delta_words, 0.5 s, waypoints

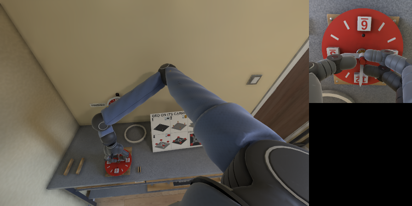R -245 776 349, 0 100 0, -100 0 -5, 12, tips 0 -18 159, 15 16 160, -15 16 160. Base. Camera 837, 0 63 77, 100 0 0

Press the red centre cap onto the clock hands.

R up 6 open 9t500497500i500506500m500504500 B500500500
